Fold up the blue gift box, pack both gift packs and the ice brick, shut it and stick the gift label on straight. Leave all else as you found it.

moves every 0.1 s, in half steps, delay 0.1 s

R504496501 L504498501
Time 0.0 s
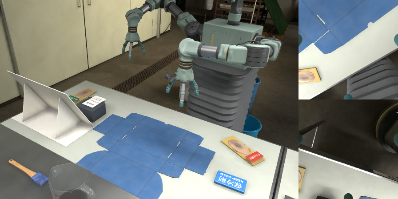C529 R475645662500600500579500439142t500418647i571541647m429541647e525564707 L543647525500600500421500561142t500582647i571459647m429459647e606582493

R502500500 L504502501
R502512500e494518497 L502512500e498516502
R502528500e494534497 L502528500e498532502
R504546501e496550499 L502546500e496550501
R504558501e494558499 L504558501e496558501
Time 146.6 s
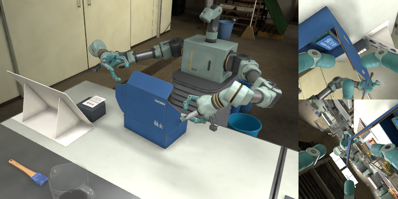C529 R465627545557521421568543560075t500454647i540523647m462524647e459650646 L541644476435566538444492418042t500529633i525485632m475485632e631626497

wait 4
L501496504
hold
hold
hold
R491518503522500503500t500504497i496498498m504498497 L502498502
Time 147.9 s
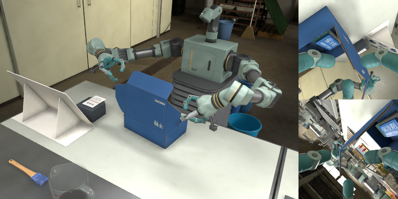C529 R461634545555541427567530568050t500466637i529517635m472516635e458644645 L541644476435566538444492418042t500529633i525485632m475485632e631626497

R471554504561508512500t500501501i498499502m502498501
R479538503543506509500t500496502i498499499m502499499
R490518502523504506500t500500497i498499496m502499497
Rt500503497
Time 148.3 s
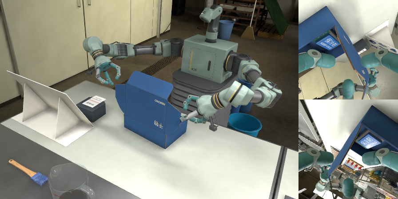C529 R456643546550564442569511572045t500467636i526515635m474515634e457633638 L541644476435566538444492418042t500529633i525485632m475485632e631626497

Rt500502497m502499498
Rt500503498i497498498m505497497
Rt500498501i499499500m501499500
R511502496t500501500i495497498m503498499 L497502508t500494500i496502500m504502500
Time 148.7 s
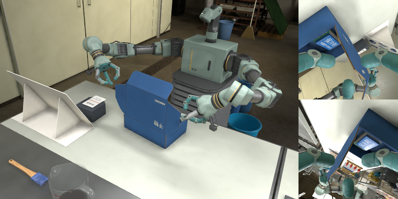C529 R456644546549566443569510572040t500471632i525514632m477513631e457632638 L541644476435566538444492418042t500529633i525485632m475485632e631626497

R520508487t500505501i497498501m503498502 L487508518498500502500
R532516479t500507500i497498501m503498501 L477516529i496503500m504502500
R537520473i497498501m503498501 L470520534t500497500i496503500m504503500
R539520472t500504499i496498500m504498500 L466522533498500502500i496502500m504503500
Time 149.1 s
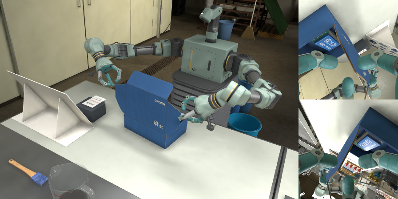C529 R459646544549566443569510572032t500475633i521512632m480511632e458633637 L538646479435566537444491418032t500523633i521488632m479487632e631627497

R537520471t500503500i496498500m504498500 L466520533t500498500i496502500m504503500
R530516478t500503500i496498500m504498500 L472516526t500497500i496502500m504502500
R518508487t500504500i496498500m504498500 L483508516t500497500i496502500m504502500
R509502495t500504500i496498500m504498500 L493502507t500496500i496502500m504502500
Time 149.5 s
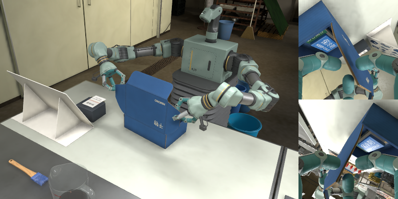C529 R464649539549566443569510572023t500479633i517510632m484509633e458636634 L533649484435566537444490418023t500520633i516490632m483490632e629631497

R502498498t500504500i496498500m504497500 L498498502t500496500i496503500m504502500
Rt500504500i496498500m504497500 Lt500496500i496503500m504502500
R500498500t500504500i496497500m504497500 L500498500t500496500i496503500m504502500
R500498500t500505500i496497500m505498500 L500498500t500496500i496502500m504503500
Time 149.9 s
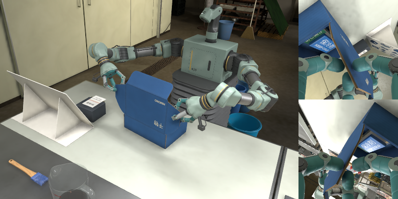C529 R465650538549566443569510572012t500484633i512507633m489506633e459637634 L532649484435566537444490418013t500515633i512493632m488493633e628631498

R500498500t500505500i496497500m505498500 Lt500495500i496502500m504503500
R500496500t500505500i495498500m505498500 L500496500t500495500i496502500m504503500
Rt500499500i495498500m500500499 Lt500500499i496503500m500500499
R508498503504510501500t500499499i495497499 L503498507501490496500t500501499i495503499m500500499
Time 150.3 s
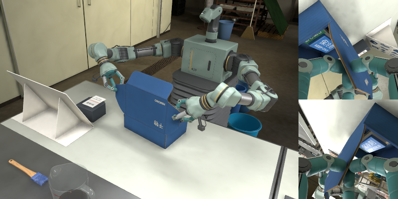C529 R464649538549566443569510572003t500488634i508505633m493505634e459636633 L532649483435566537444490418005t500511634i508494633m491495634e628631498

R517498511510530500500t500505497i496496496m505496496 L507498519502472490500t500496497i497503497m504503497
R527498518514546500500t500510494i492494491m511493492 L513498530504454486500t500491495i493505493m509505494
R533496523514556498500t500513492i488493488m515491488 L516496537504442486500t500488493i489507489m513508490
R535496522513560496500m513491490 L514496539506438489500t500488493i488508489
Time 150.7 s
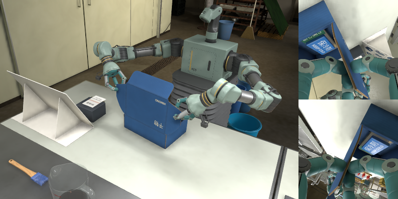C529 R466650540539569440580507559001t500489633i506504632m494505632e458638637 L533650486433570527458494409002t500511632i506495632m494495632e632631497

R536498516511562494500t500511493 L510496540507438491500
R541498512511562492500 L504498541509438491500
R543500509510562489500m512491490 L499498544511440492500m511508491e502502500
R545500507508562487500 L497498546513440494500
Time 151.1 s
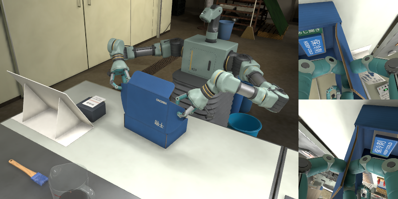C529 R471650542519573434596500528001t500489633i506504632m495505632e457639644 L535650491432573505493500400001t500510632i506496632m494495631e640632498

R546500505506562487500 L497500548515438496500m511508490
R548502503504560485500e505506470 L495502548516438500500i489508490
R549506500501560482500e508512461 L491504547519440505500
R549508498495558479500i488493489 L488508549521442509500
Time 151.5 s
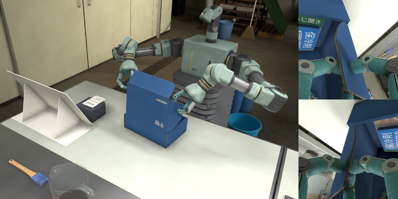C529 R478650543501574433599492492000t500489633i506504632m495505632e457639642 L535650498434574487528508404001t500510633i505495632m494495632e639631498

R549512498492556476500 L486512550522444512500
R548520503490550476500 L492520553522452516500
R549532512486540475500 L499532557519462519500i489508489
R547542522483524479500 L510542554517478521500
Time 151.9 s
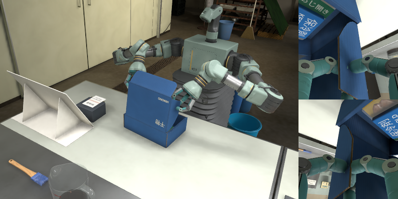C529 R485652544488571431591479463001t500489633i507505632m496505632e459642637 L533652505435571474555522419002t500511633i506495633m494494632e634633498

R542550529482508483500m511490489 L519552549513494518500
R534556532484494487500 L522558542509506518500
R527560533485488490500 L522564538508514515500
R520552525487488492500 L518556529506514513500
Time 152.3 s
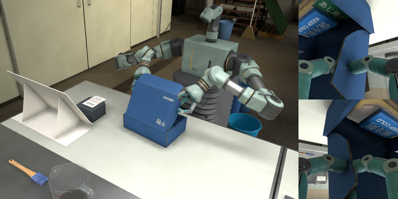C529 R492660548490565425586468461002t500489632i508506633m497506632e460652641 L537659512428565475556533424003t500510631i506493633m495492632e638642499

R514534514 L509540520t500491496i489510489m509510490
Lt500493498i492508492m506509493
Lt500496499i496506495m502507496
hold
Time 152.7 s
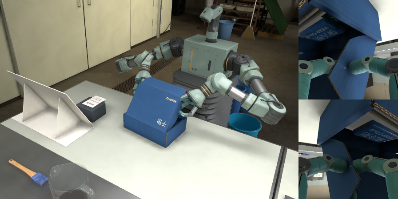C529 R494665551494561421587464466003t500489632i508506633m497507633e462660648 L538664515423560478550536421004t500510631i506492634m495491633e644650501

L500510500
Lt500496500i496505496m503505497
Lt500502505i502502501m497502502
L500508500t500518513i517493509m483493510
Lt500526514i526488510m471487513
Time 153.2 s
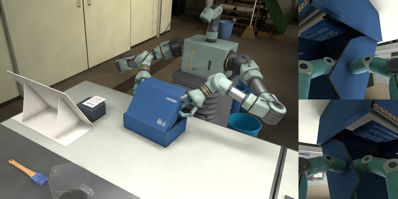C529 R494665551494561421587464466003t500489632i508506633m497507633e462660649 L538664516423561479550536421006t500511632i506492634m493491633e644650501

L502504500t500527509i528487510m471487510
L510502512507500497500t500519503m476490505
L524504528513498494500t500509501m483493501e506494499
L532508541519500493500t500503500m488496500e514494500
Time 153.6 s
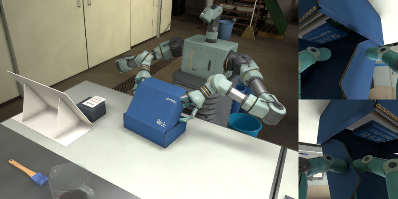C529 R494665550494561421587464466003t500489632i507506633m497507633e462660648 L539666516424562481550537422067t500541647i535480646m464478647e644651501

L537510546523502494500m495498500
L537508546529506494500m505502500
L537508546535510497500m508503500
L537506546539512498500
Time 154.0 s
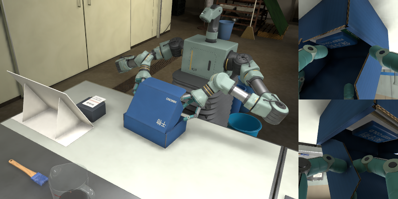C529 R494665550494561421587464466003t500489632i507506633m497507633e462660648 L544668523426567489551545427078t500544647i538478647m455475647e648650501

L540504543538514500500
L550500520528510500500
L562494491516506500500
L571490471
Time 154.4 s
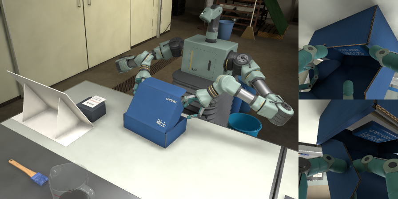C529 R494665550494561421587464466003t500489632i507506633m497507633e462660648 L551669530427568509547559434073t500544647i538478647m461477647e656653504

L573484463498502500500
L553454470479512495500
L527416480457524491500
L507384493439532486500
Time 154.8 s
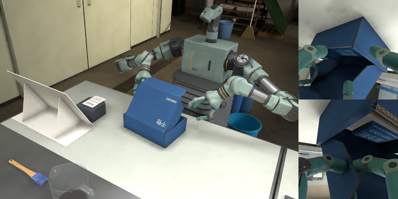C529 R494665550494561421587464466003t500489632i507506633m497507633e462660648 L562666525427568510546559433073t500544647i538478647m461477647e670648508

L501374506434536482500e428390458
L503370521432538479500
L507370535433540477500
L500372553435542474500
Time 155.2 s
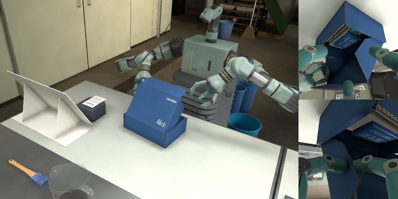C529 R494665550494561421587464466003t500489632i507506633m497507633e462660648 L563647524435576498534526410073t500544647i538478647m461477647e661631502

L486382565436542472500
L450412561438542470500
L413448549438544468500
L387482537440544466500
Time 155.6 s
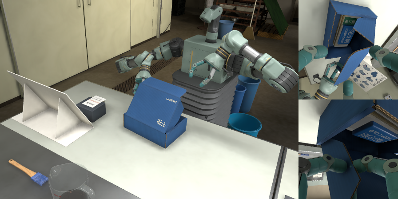C529 R494665550494561421587464466003t500489632i507506633m497507633e462660648 L561628533445582483511486402073t500544647i538478647m461477647e642606501

L376502529443544465500
L374512527445544461500
L376518527448544459500
L385534526453540462500
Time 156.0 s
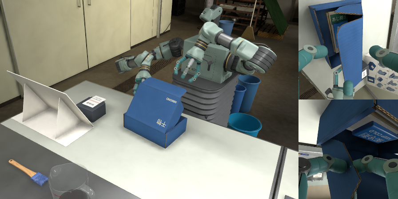C529 R494665551494562421587464466003t500489632i507506633m497507633e462660648 L542627538456584468480456413073t500544647i538478647m461477647e616588508

L397550524461534468500
L431552515473524480500
L466542509
L493530503
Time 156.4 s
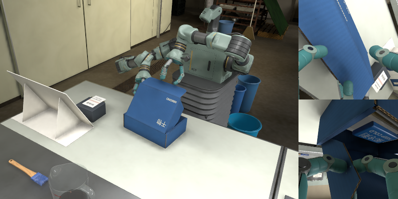C529 R494665551495561421587464466003t500489632i508506633m497507633e462660648 L524634542466583455453444432073t500544647i538478647m461477647e595582520

L502524500m501500500
L502518500
L502510500
hold
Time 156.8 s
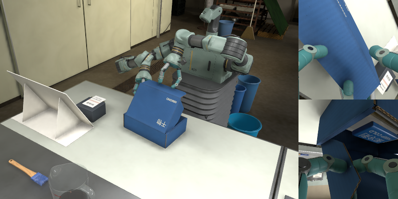C529 R494666551494562421587464466003t500489632i508506633m497507633e462660648 L522639542465582454451443434072t500544647i538478647m462478647e592585520

hold
hold
R502498500t500509494i489491489m509491489 Lm500500499
Rt500500498i498497494m500497495
Rt500490501i510504498m487504499 Li499499500
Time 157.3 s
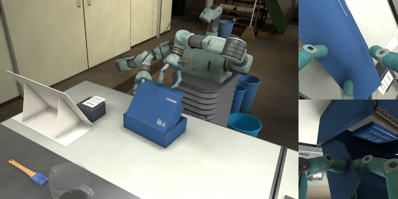C529 R494666551495562421587464466003t500489632i508506633m497507633e462660648 L522639542465582454451443434072t500544647i538479647m462478646e592585520

R504498503501498496500t500486501i514507500m482507501
R514500516505494493500t500486502i514507502m481507502 L502498500500500500500i500498500m500500501
R526502530508490487500i508504501m484506501e496494524
R534504544511488483500t500498500m488504500 Li500497500m499499501
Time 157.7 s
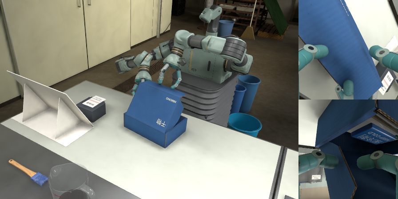C529 R495667552498563422586462467033t500474633i521512633m480512632e462660649 L522639542466582454451443434071t500544647i538479646m463479646e592585520

R537504548511486480500
R537506550512486474500
R537506548511486467500t500501500m499502501
R535506548512486463500m501501501 Lm497499501
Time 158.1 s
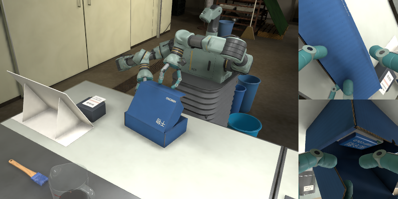C529 R501668560512567427583453471040t500473633i523513632m471515632e461660655 L522639542466582455451443434071t500544647i538477646m463479646e592585520

R529506547511486465500m505499500
R504500551508490475500m506498500 Li500501500m497498501
R475494555
R452490559 Lm497498500
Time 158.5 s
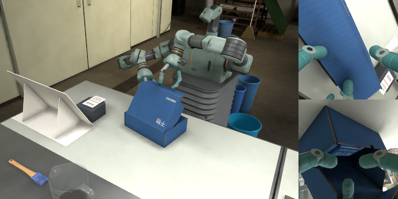C529 R504669568529568433575440473037t500474633i523513632m476514633e462662663 L522639542465582455451443434072t500544647i538477646m463478647e592585519

R446488558m501499500
R461490542 Lm497498500
hold
hold
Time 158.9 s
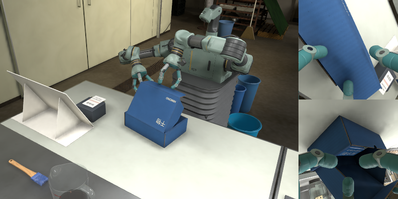C529 R496668577530567433575439473036t500474633i523513632m477513633e463657678 L522639542465582454451443434073t500544647i538478646m462478646e592585519

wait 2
R502498500 Lm499499501
hold
R496496497500496502500t500495500i504502500m496502500
R462488482503484519500t500491504i511506508m489506508
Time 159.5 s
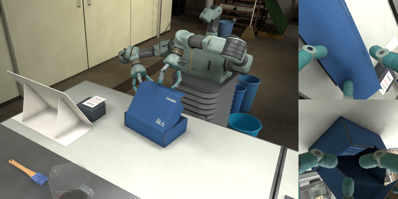C529 R496668577530567433575439473036t500474633i523513632m477513633e463656679 L522639542465582455451443434073t500544647i538478646m461478647e592585519

R425478464508470538500t500486511i515509514m485509514
R398470452512460552500t500486513i511507512 Lm499499500
R389468444515454557500
R393470437517450557500t500495504
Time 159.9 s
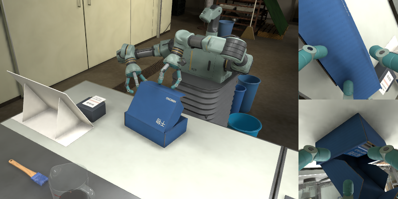C529 R486666573527574439587454483068t500460643i537521645m463521645e460652671 L522639542465582454451443434073t500544647i538478646m461478647e592585519

R400476426518448555500t500499500 Lm500500499
R423490409520446552500t500501499
R448504391521444550500t500501499
R479516377523442548500 Lm500500501
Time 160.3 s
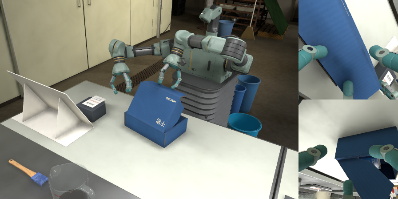C529 R468663561518587454598484508072t500456647i538522646m461522647e456640652 L522639542465582454451443434073t500544647i538478646m461478646e592585519

R498524370523440546500
R513530368526440542500
R518536369526440539500 Lm501500500
R529538369529438535500
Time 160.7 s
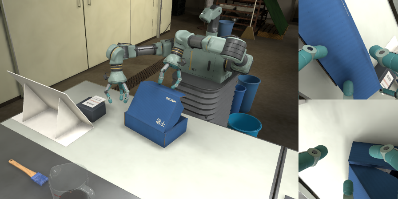C529 R465667541507596472591505540072t500456646i538522646m461522647e461630625 L522639542465582455451443434073t500544647i538478646m461478647e592585520

R540540373529440533500
R563538382524452526500 Lm501500500
R585538396516466517500
R607536411
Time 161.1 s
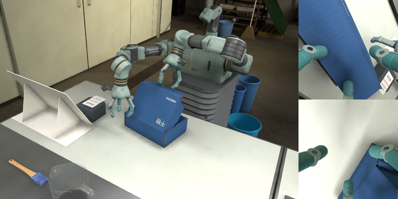C529 R470673520496599489571510569072t500456646i538522646m461522647e477622596 L522639542465582455451443434073t500544647i538478646m461478646e592585520

R612532429
R587522459500498502500
R555510486 L502500502m502500501
R527502506 L506512501500506500500
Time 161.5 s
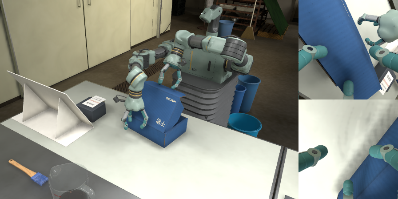C529 R486679506493599492565510575072t500456646i538522646m461522647e493624582 L523639542465582455451443434073t500544647i538478646m461478646e592585520

R516500515 L510528500500514500500
L510542498
L509548497
Ri501501500 L502550498
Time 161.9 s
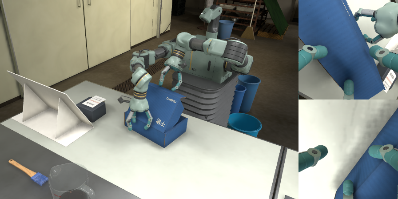C529 R490679507493599492565511575071t500456646i537521646m461522647e491625583 L523643542463582457448443437072t500544647i538478646m462479647e593588517

R503498505 L498550498m502498499
Rm501501500 L496550497
Ri501502500 L498550498
L500550500
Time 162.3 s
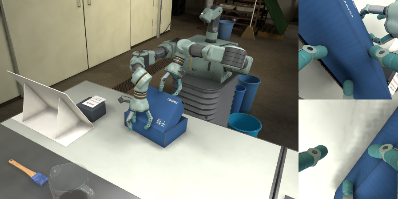C529 R490679508493599492565511575071t500456646i538520646m462521647e491625583 L524651541463582457447443437072t500544647i538478646m463478646e592593515

Ri501503500 L500550502
L501550504i501500501m500500501
Ri500504500 L501548504i501500501m499500501
L501534504
